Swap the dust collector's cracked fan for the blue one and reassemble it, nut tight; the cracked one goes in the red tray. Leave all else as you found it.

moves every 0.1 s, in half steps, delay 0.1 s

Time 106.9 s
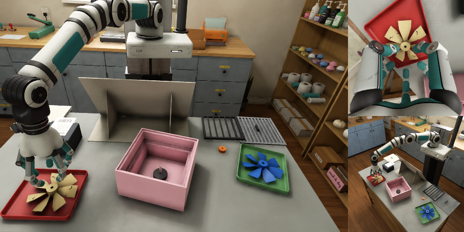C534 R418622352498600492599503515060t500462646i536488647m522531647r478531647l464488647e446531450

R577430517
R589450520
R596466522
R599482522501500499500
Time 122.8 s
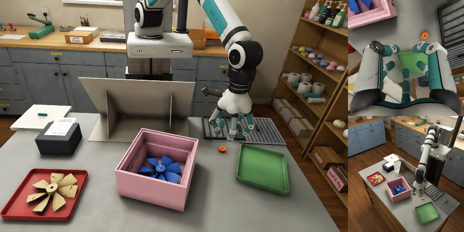C534 R554607389502600498599499515058t500463646i536489647m522529647r478530647l465489647e508497469

R499538578
R491568556
R492588534
R495594518503500500500
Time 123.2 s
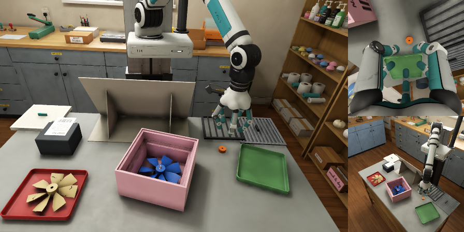C534 R557616404501600498599500515058t500463646i536489647m522529647r478530647l465489647e511493474

R496582511
R498562507
R498540504
R497522503
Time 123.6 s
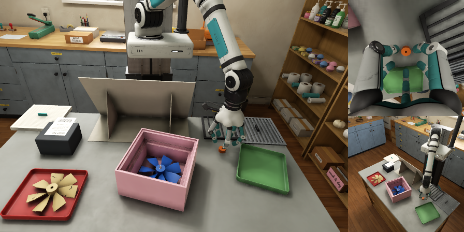C534 R557635407500600500599500515058t500463646i536489647m522529647r478530647l465489647e514502470

R497508503
hold
R499498501
hold
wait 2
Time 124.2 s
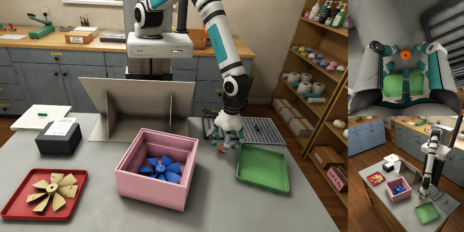C534 R557638407500600500599500515058t500463646i536489647m522529647r478530647l465489647e515505469

R497506500t500503500i496501500m498497500r502497500l504501500
R497516500t500506500i493502500m495494500r504494500l507502500
R499526501t500509500i490503500m494491500r506492500l510503500
R499528501t500511500i489503500m493490500r507491500l511503500
R499520501t500511500i489504499m493490499r507490499l511504499
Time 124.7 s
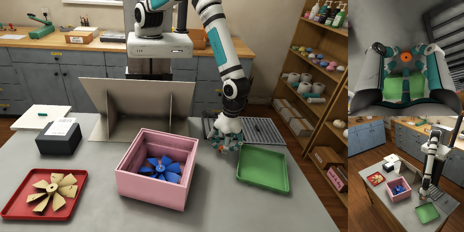C534 R557642407500600500599500515046t500468647i530490647m518525647r482525647l470490647e516507468

R497510503t500511500i489504499m496495499r507491499l511504499
Rt500505500i495502500m496495500r504495500l506502500
Rt500501499i499500499m499499499r501499499l501500499
Rt500503497i494501496m496494496r503494496l506501496
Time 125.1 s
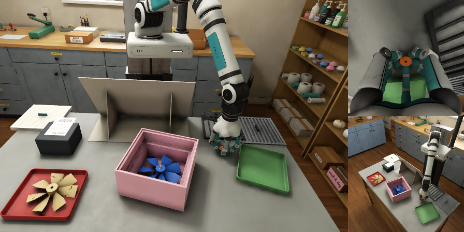C534 R557645407500600500599500515026t500479647i521494647m513517647r488517648l480494648e516509467

Rt500507496i490503494m493490494r506491494l510503494
Rt500509496i488504494m492489494r507489494l512504494
Rm493490494r507490494
hold
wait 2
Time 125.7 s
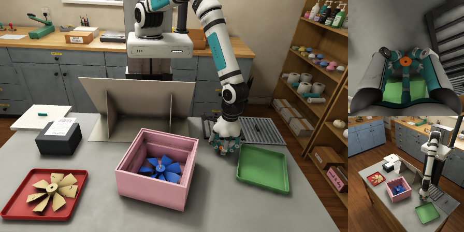C534 R557645407500600500599500515024t500479646i520494646m511516646r488516646l480493646e516509467

R499488501
R499474501
R499452501
R497432503500498500500
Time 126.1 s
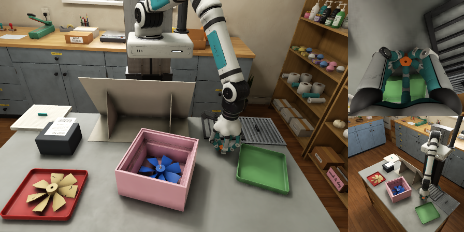C534 R557643407501600500599500515024t500479646i520494646m511516646r488516646l480493646e516508468

R499412501501496501500
R499398501501492501500
R500394500500488500500
R500398497500484500500
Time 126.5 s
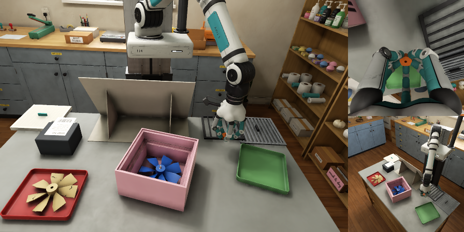C534 R557625407500600500598500519024t500479646i520494646m511516646r488516646l480493646e513497473

R494414484500480500500
R478436469500478500500i489502495l511505494
R447466459501478501500
R419488451501478501500
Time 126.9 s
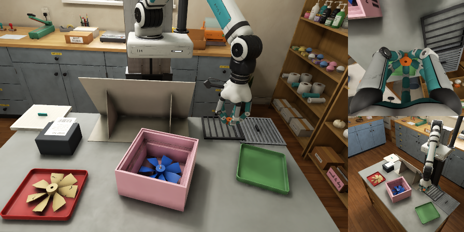C534 R555606403500600499595500533024t500479646i520494646m511516646r488516646l480493646e508489477

R407498449500478500500
R405498453500478500500
R406498455500478500500
R406498455500476500500
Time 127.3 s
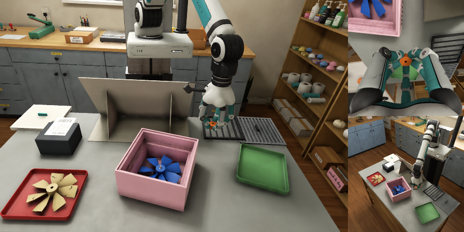C534 R537605392500600500588500548024t500479646i520493646m512515646r489516646l480494646e500489472

R405498453500476500500
R405500453499478501500
R405502453497478500500
R408506456500478500500
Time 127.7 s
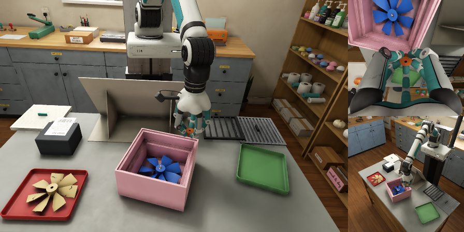C534 R516605381500600500578500563024t500479646i520493646m512515646r489516646l480494646e491492467

R415522458500478500500
R426544464499478501500
R455568479499478501500
R485582495497480500500
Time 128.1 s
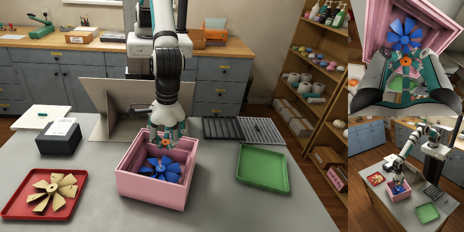C534 R498611372500600501566499575024t500479646i520493646m512515646r489516646l480494646e483499460

R500574503497482500500i489503494r505490494
R500552503499486501500
R500530503500490500500
R499514501500494500500
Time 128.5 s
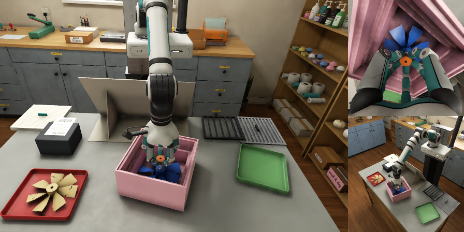C534 R496626371500600500555500584024t500479646i520493646m512515646r488516646l480494646e483507455

R499504501
hold
R498498504499500499500
hold
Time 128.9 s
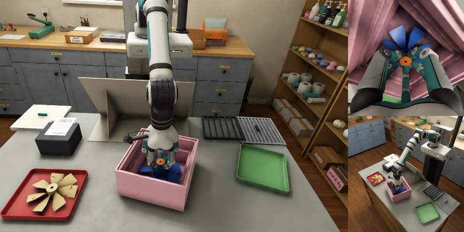C534 R496629371500600500552500585024t500479646i519493646m512515646r488516646l480494646e484509455

hold
hold
R499500501
R497504503
R497506503
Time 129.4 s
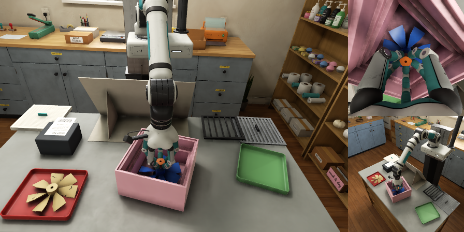C534 R496629371500600500552500585024t500479646i519493646m512515646r488516646l480494646e483508455

R497508503
R497508503
R497506503i489503495m494491495r505490495l512504494
R499506501
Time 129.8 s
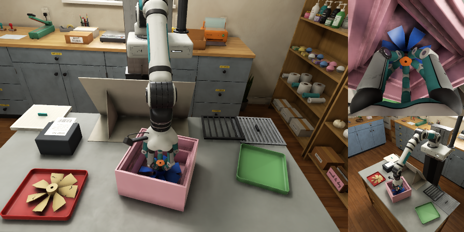C534 R496631371500600500552500585024t500479646i519493646m512515646r488516646l480494646e483509454

R499508501
hold
R497500503
hold
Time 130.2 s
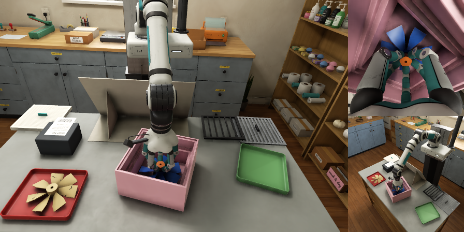C534 R496632371500600500552500585024t500479646i519494646m511516646r488516646l480493646e483510454

hold
R497500503500544500500
R497500503500588500500
R497500503500602500500
R497500503500604500500
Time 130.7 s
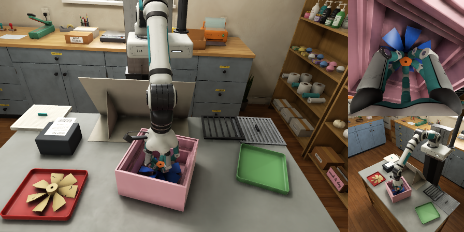C534 R496632371500600500577500564024t500479646i519494646m511516646r488516646l480494646e484510454

R497500503500604500500
R497500503501604499500
R497500503501606499500
R497500503500606500500
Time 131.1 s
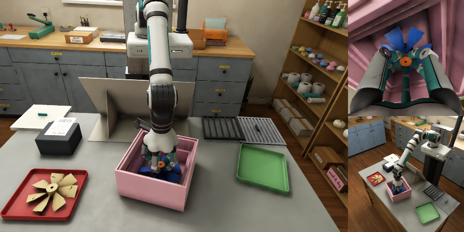C534 R496632371500600500600500491024t500479646i519494646m512516646r488516646l480494646e484510454

R497500503500604500500
R497500503500604500500
R497500503500604500500
R496500504500604500500
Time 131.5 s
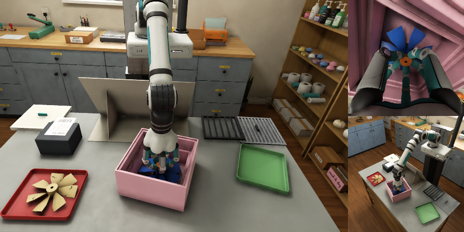C534 R496633371500600500563500423024t500480646i519494646m512516646r488516646l480494646e484510454

R496500504501604499500
R497500503501602499500
R497500503500602500500t500509496m494490494
R498500504500604500500
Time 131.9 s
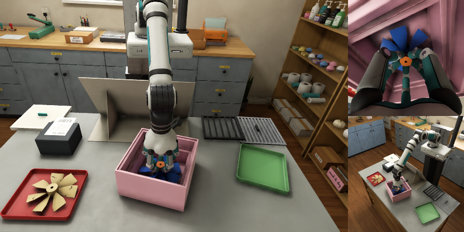C534 R496633371500600500490500400024t500480646i520494646m512516646r488516646l481494646e483511454

R498500504500604500500
R497502503500604500500
R497500503500604500500
R498500504500604500500
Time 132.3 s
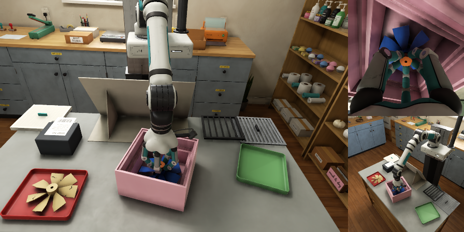C534 R496633371500600500423500437024t500480646i520494646m512515646r488516646l481494646e484511454

R498502504500604500500
R497500503500604500500
R497500503500604500500
R497502503500602500500
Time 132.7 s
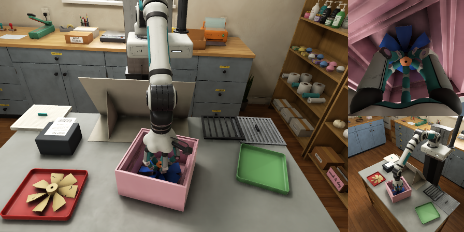C534 R496633371500600500401500511024t500479646i520493646m512515646r489516646l481494646e484511454

R497500503500602500500
R499500501500604500500
R499502501500602500500t500509495i489504494m493491494l511503494
R497502503500572500500
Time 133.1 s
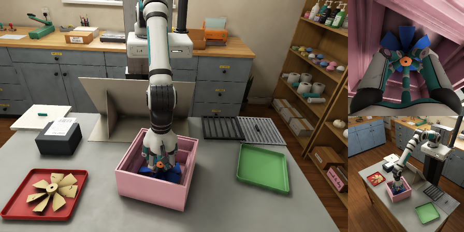C534 R496633371500600500437500578024t500479646i520493646m512515646r488516646l481494646e484511454

R497500503500530500500
hold
hold
Rt500506497i493502497m496494497r503494497l508502497
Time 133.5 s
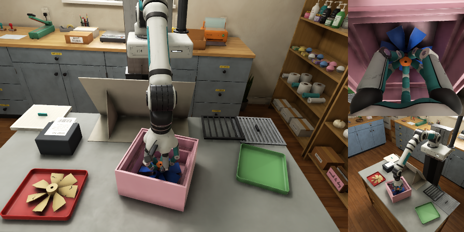C534 R496633371500600500466500594024t500479646i519494646m511515646r488516646l480493646e483511454

Rt500501499i498500499m499499499r501498499l502501499
R499500501500492500500t500499500i501500500m500501500r500501500l499500500
R499502501500482500500m500501500r500501500
R499500501499448499500t500499500i501500500m501500500r499501500l499500500
R499500501499414499500t500499500m501500500
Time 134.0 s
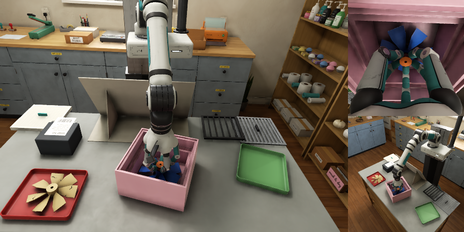C534 R496633371500600500456500590027t500478646i521494646m512517646r487517646l479493646e484511453

R499498501499398501500t500498500i502499500m502501500r499502500l498499500
R499498501499396501500t500498500
R499496501500396500500t500499500
R497496503500396500500
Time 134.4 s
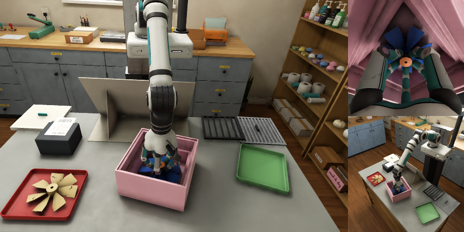C534 R496633371500600500406500534031t500475646i523493646m514518646r486519646l477492646e484511454

R497498503500396500500m501502500r499501500l499500500
R499498501500396500500t500499500i501499500
R499498501500396500500m501502500r499501500
R499498501500396500500
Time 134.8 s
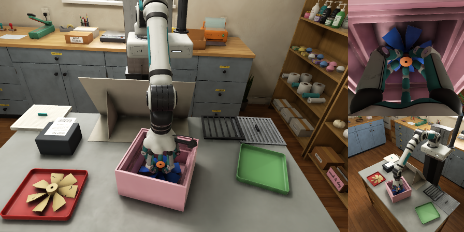C534 R496633371500600500410500457033t500475646i523493646m514520646r485520646l476492646e484511454

R499498501500396500500
R499498501500396500500r500501500
R497498503500398500500
R497498503500398500500
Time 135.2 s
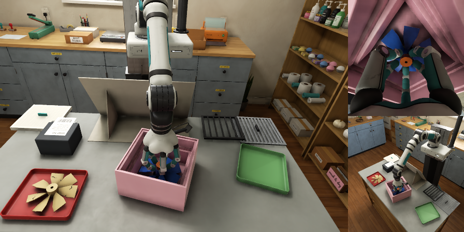C534 R496633371500600500467500405035t500474646i524492646m515520646r485520647l476492646e484511454

R499498501500396500500
R499498501500396500500
R500498503500396500500
R499498501500396500500
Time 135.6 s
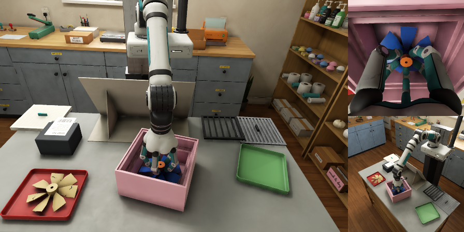C534 R496633371500600500544500410035t500474646i524492646m515520646r485521647l476492646e484511454

R499498501500396500500
R497498503500398500500
R497498503500398500500
R499498501500396500500
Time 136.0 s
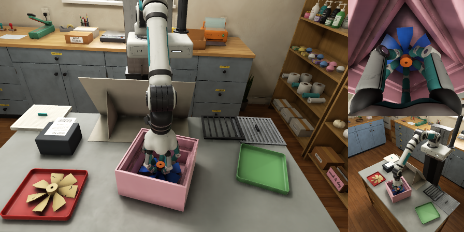C534 R496633371500600500595500468035t500474646i524492646m515520646r485521647l476492646e483511454

R499498501500396500500
R499498501499396501500
R497498503497396500500
R498498504500396500500
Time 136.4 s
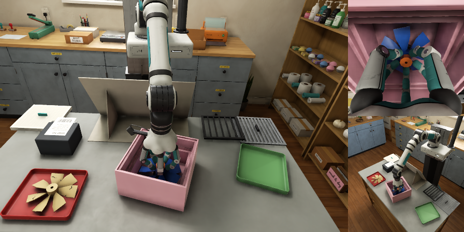C534 R496633371500600500589500545035t500474646i524492646m515520646r485521647l476492646e484511453

R499498501500396500500
R499498501500396500500
R497498503500398500500
R499498501500424500500
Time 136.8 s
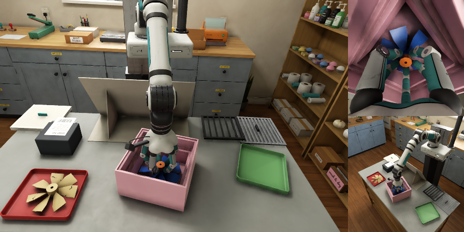C534 R496633371500600500531500595035t500474646i524492646m515520646r485521647l476492646e484511454

R499498501500466500500
hold
hold
hold
Rt500503500i497501500m498497500r502497500l503501500
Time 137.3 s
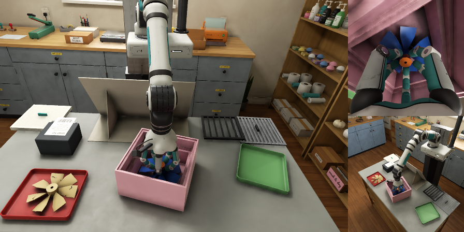C534 R496633371500600500507500600035t500474646i524492646m515520646r485521647l476492646e484511453

R499498501499502499500t500505500i496501500m497496500r503496500l504502500
R499498501499506499500r503496500l504502500
R497496503500516500500t500504500i496502500m497496500r502496500l504502500
R497498503500550500500t500502499i497501498m498497498r502497498l504501498
R499498501500586500500t500505497i493503496m495494496r505493495l509502495
